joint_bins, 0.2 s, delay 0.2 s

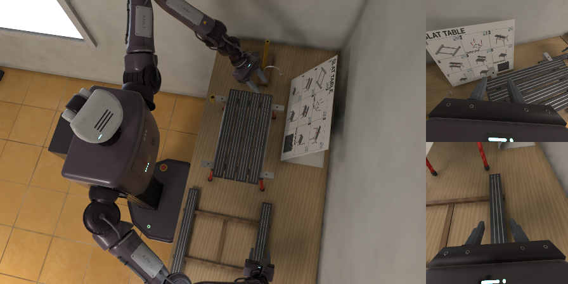R joints 68 36 -109 47 -38 47 -155, 565 -221 70, 0 67 -74, 100 0 0, 56. L joints 22 119 -53 124 -6 9 -88, 453 400 318, 65 -28 -71, -39 -92 1, 45. Torso joints 881. Base. Camera 472 -256 1541, -12 30 -95, 98 20 -6

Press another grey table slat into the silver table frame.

126 125 128 124 129 129 128 129 128 128 128 128 128 128 128 103 128 128 128 128
